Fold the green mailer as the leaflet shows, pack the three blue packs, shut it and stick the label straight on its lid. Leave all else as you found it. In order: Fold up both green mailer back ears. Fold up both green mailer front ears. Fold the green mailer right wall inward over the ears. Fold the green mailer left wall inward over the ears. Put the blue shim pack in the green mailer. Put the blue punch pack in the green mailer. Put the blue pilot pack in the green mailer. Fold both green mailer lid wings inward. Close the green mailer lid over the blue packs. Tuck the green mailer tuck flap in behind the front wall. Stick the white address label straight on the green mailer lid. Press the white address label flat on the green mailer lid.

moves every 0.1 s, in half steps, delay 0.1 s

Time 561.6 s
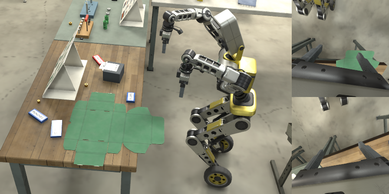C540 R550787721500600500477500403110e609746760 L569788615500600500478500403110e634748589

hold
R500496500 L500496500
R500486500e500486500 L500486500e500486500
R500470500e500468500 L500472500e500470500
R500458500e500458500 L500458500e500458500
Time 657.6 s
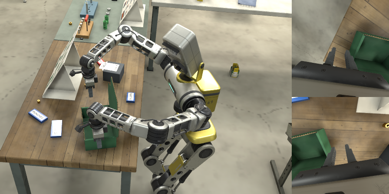C540 R441802618501600500478500598030e486737674 L463803521501600500478500598030e529745490

hold
R500500500
L500500500
B509500500
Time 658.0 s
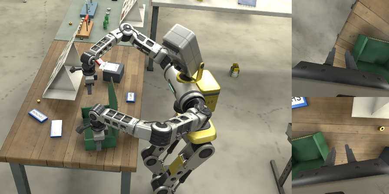C540 R441802619500600500478500598030e486737674 L463803520500600500478500598030e529745490

B525500499
B540500499
B544500499
R498502499 B538500499
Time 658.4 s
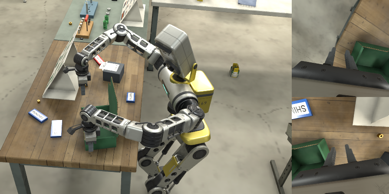C540 R427803616500600500478500598030e473737671 L449803516500600500479500598030e515745486

B523500499
B507500504
B498500517
B497500535
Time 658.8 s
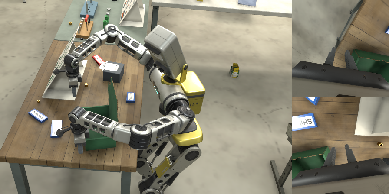C540 R421803612500600500477500597030e466737667 L445803513500600500477500597030e511745484

R499500497 L501502496 B499500551
R498502496 L501502496 B500500561
R499500497 B501500563
B501500559
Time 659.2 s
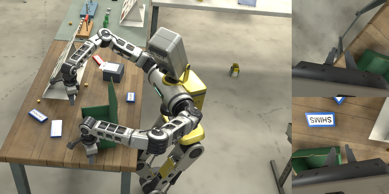C540 R420803588500600500461500592030e455737651 L461803495500600500461500592030e531745478

R500500500 B500500549
B500500534
R501500503 L499500502 B500500515
R499500504 L496500502
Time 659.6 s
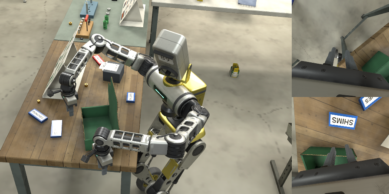C540 R422802573500600500451500587030e449737639 L472803485500600500451500587030e543745476

hold
hold
hold
hold
hold
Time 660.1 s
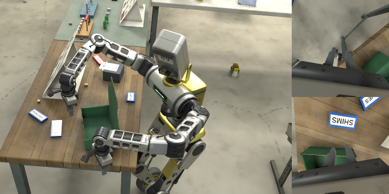C540 R421802574500600500451500587030e449737640 L471803486500600500452500588030e542745476

R484508499500474500512
R469518496500446500524
R462524496500436500500
R462522496500436500512
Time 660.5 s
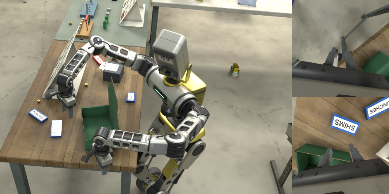C540 R416806574500600500427500569054e448741638 L471803486500600500452500588030e543745476

R463520494500436500500
R461522493500434500511
R461522493500434500500
R462522496500436500512
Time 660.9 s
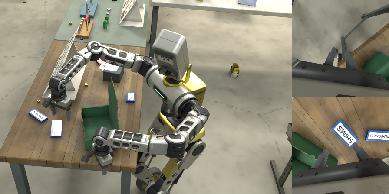C540 R408810573501600500404501527077e446746633 L471803486500600500452500588030e543745476

R462520496499436502500
R465520495499440502500
R478512497500462500500
R493504500500486500500
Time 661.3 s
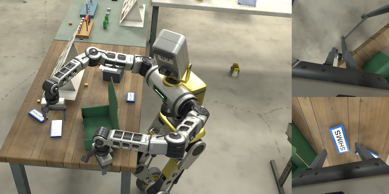C540 R401814572501600500401501488089e445751628 L471803486500600500452500588030e543745476

R500500500
hold
R500506500
R502538501502496501500e500508500
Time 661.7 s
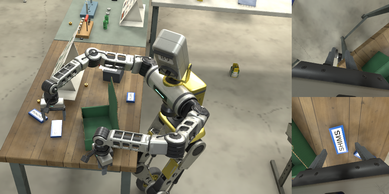C540 R401814572501600500401500487089e445751628 L471803486500600500452500587030e543745476

R506570502502492501500
R504578501
R502564501
R500536500
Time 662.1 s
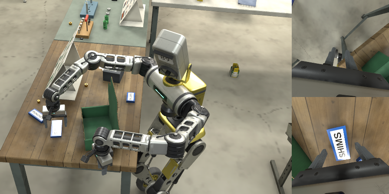C540 R402829572500600501401500483089e444757628 L471803486500600500452500588030e543745476

hold
hold
R500498500498500499495
hold
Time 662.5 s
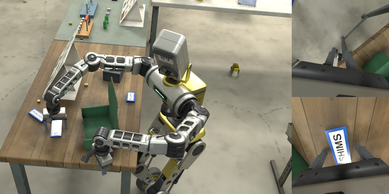C540 R402830572500600500401500483087e444758628 L471803486500600500452500588030e543745476

R500500500500500500495
R501500498500500500495
R501500498500500500495
R500500500500500500495
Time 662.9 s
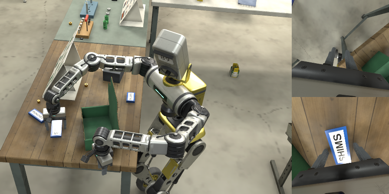C540 R402830572500600500401500483077e444758628 L471803486500600500452500587030e543745476

R500500500500500500495
R500500500500500500495
R500500500500500500495
R500500500500500500495
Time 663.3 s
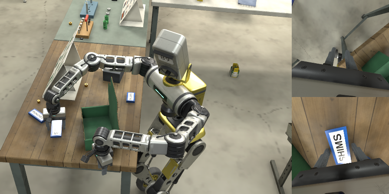C540 R402830572500600500401500483067e444758628 L471803486500600500452500588030e543745476

R500500500500500500495
R500500500500500500495
R500500500500500500495
R500500500500500500495
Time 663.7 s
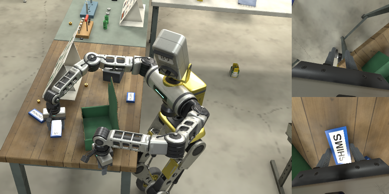C540 R402830572500600500401500483057e444758628 L471803486500600500452500588030e543745476

R500500500500500500495
R500500500500500500495
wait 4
R500456500
R507414500
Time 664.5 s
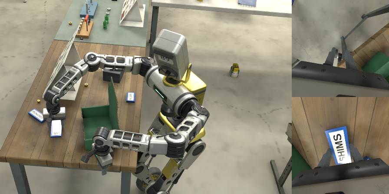C540 R402827572501600500401501483055e444756628 L471803486500600500452500587030e543745476

R530402499
R559424499500498500500
R583450499
R599470497500498500500e510462536
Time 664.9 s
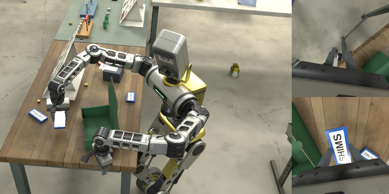C540 R413811572500600500402500482055e446747635 L471803486500600500452500587030e543745476

R606480497501498498500
R608482498501498498500
R606482497501498498500
R606484497
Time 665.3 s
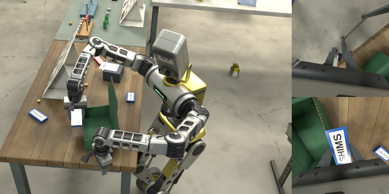C540 R435807571500600500402500481055e448740641 L471803486500600500452500588030e542745476

R604490496501498498500
R597504496498496499500e507482493
R564546498
R529584500
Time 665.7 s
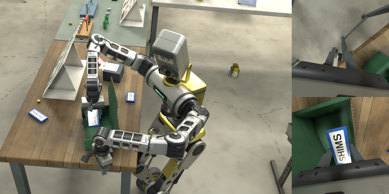C540 R454809570499600500402499479055e449738640 L471803486500600500452500588030e542745476

R507598500
R501588498
R501564498
R500540500
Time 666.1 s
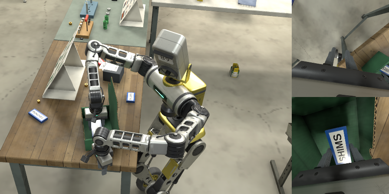C540 R455827570500600500402500479055e446746637 L471803486500600500452500588030e543745476

R500518500
R500504500500500500512
R500502500
hold
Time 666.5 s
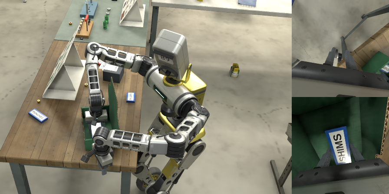C540 R455830570500600500402500479067e446748636 L471803486500600500452500588030e543745476

hold
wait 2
R500454500e508472506
R498408499
R492388502
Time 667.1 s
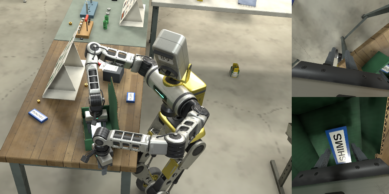C540 R455823570500600500402500479067e447742638 L471803486500600500452500587030e543745476

R481400506500506500500
R459436511498532503500
R439474514496558509503
R422498519495570511500e505494521
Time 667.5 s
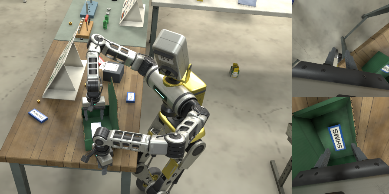C540 R449806572498600499400498494067e449738644 L471803486500600500452500587030e543745476

R413506521493572510500e504498519
R410508521493572510500e502502516
R412510522493572510503e500504507
R412510522495572511500
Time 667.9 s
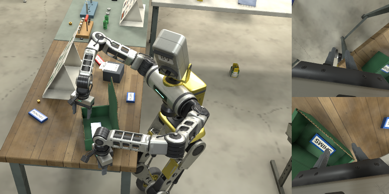C540 R431807576490599497412492546073e450738647 L471803486500600500452500588030e543745476

R412508522494572513500
R414508524494570513500
R414508524493570510503
R414508524493572510500e490522486
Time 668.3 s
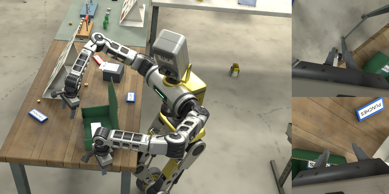C540 R412809581481598501448489585076e449740646 L471803486500600500452500588030e543745476

R414510524493572510500e489524480
R413510525494570513500
R414508524494570513503
R414508524495572511500
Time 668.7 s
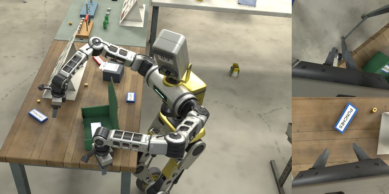C540 R394811587476597508499492600079e447744640 L471803486500600500452500587030e543745476

R415508525493570510500
R424508523493564510500
R430506520495558511500
R446504512497544508500
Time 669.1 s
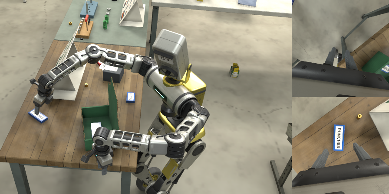C540 R375813593475595517553499585079e445751627 L471803486500600500452500588030e543745476

R473502504498522503500
hold
R500500500
hold
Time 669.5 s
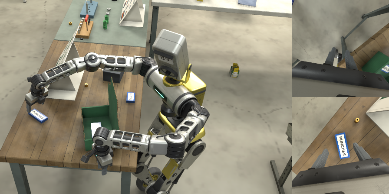C540 R371813593476595518561500579079e445754622 L471803486500600500452500588030e543745476

R499518502502502501500
R498552503502506501500
R498576503500506500500
R499574502
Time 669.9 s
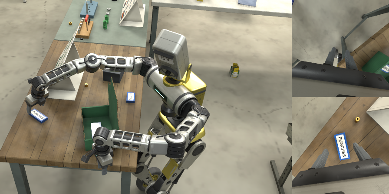C540 R371820594476595520563500578079e445759621 L471803486500600500452500587030e543745476

R500552500
R501524498
hold
R500500500
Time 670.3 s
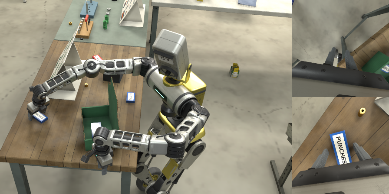C540 R371829594476595519563500577079e445763620 L471803486500600500452500588030e543745476

hold
R500500500500500500495
R500500500
R500500500500500500495
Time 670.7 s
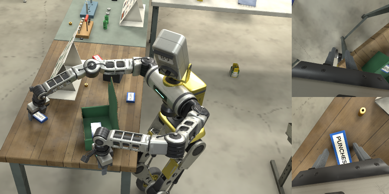C540 R371829594476595519563500577074e445763620 L471803486500600500452500588030e543745476

R500500500500500500495
R500500500500500500495
R500500500500500500495
R500500500500500500495
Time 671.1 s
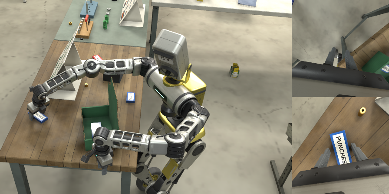C540 R371829594476595519563500577064e445763620 L471803486500600500452500588030e543745476

R500500500500500500495
R500500500500500500495
R500500500500500500495
R500500500500500500495
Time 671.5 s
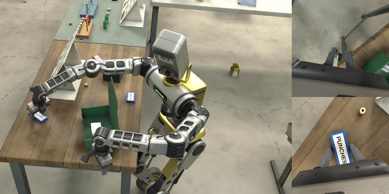C540 R371829594476595519563500577054e445763620 L471803486500600500452500588030e543745476

R500500500500500500495
R500500500500500500495
R500500500500500500495
R500500500500500500495
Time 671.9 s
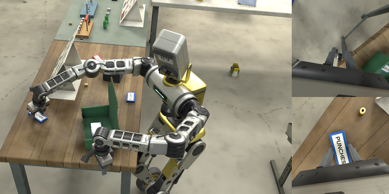C540 R371829594476595519563500577045e445763620 L471803486500600500452500588030e543745476

R500500500500500500495
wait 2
R500456500
R504414498500498500500
R519406494500486500500
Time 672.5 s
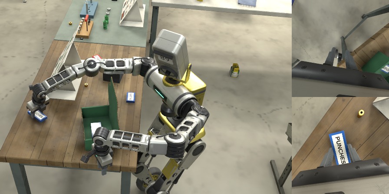C540 R371821594476595519563500578045e445758622 L471803486500600500452500588030e542745476

R538432490500470500500
R551460486500454500500
R561478481500444500500e508456573
R568488478501440498500e511468566
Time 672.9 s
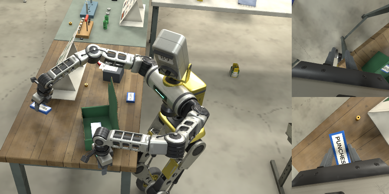C540 R383810590470595510531500595045e446746637 L471803486500600500452500588030e543745476

R571490478499438497500e511476558
R571492478499438497500
R572492476500438500500
R572490476500438500500
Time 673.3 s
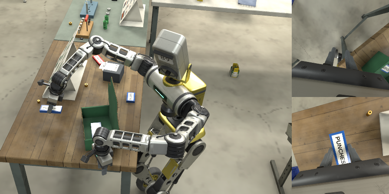C540 R396809586469595497491500600045e448742649 L471803486500600500452500588030e543745476

R572490476500438500500
R573492477501440498500
R573492477500440500500
R575492479498438499500
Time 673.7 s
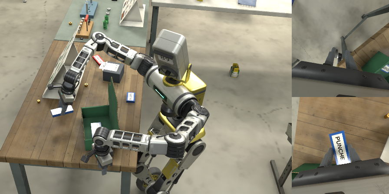C540 R412807581473595484448500585045e451743656 L471803486500600500452500587030e543745476

R574490480499438497500e509498523
R574490480501440498500
R575490479500440500500
R576492481500438500500
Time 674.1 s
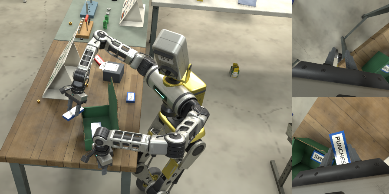C540 R428805576483595474416500554045e452743660 L471803486500600500452500587030e543745476

R576492481501438498500
R576492481500440500500
R576492481500440500500
R572494484500438500500e496498488
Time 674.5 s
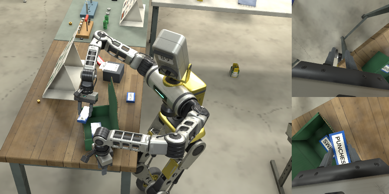C540 R444804572496595469401500511045e452744660 L471803486500600500452500587030e543745476

R566504485501442498500e494498484
R549536488499460497500e491510484
R532570493498478499500e489522485
R514586497
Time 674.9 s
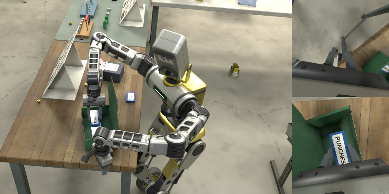C540 R455811569506595470402500480045e450746657 L471803486500600500452500588030e543745476

R504584501500498500500
R499564502
R500540500
R500518500
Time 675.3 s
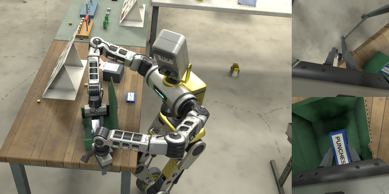C540 R456826569507595470402500479045e448751655 L471803486500600500452500588030e543745476

R500504500500500500512
hold
hold
hold
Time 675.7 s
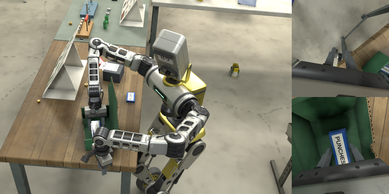C540 R455826569507595470402500479057e448751654 L471803486500600500452500587030e543745476

R500500500
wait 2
R500464500
R500426500
R498408499e513462513
R495414497e513462506
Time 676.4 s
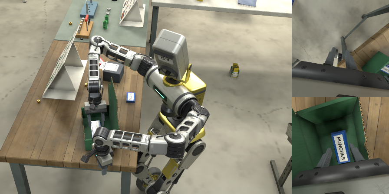C540 R455813569507595470402500479057e449747657 L471803486500600500452500587030e543745476

R474430482
R451450469
R434474458
R432494458
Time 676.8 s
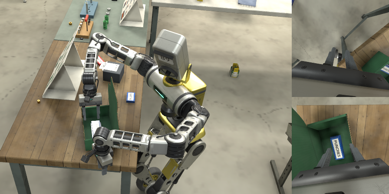C540 R446802564507595470402501479057e449743652 L471803486500600500452500587030e543745476

R456500472
hold
R498500499
hold
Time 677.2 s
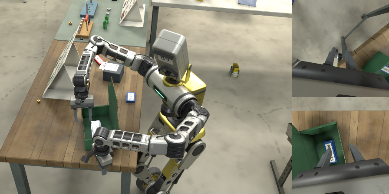C540 R441802560507595470402501479057e448744647 L471803486500600500452500588030e543745476

B500500499
B499500490
B498500475
R501500503 B497500457
R499500504 L498500503 B496500444
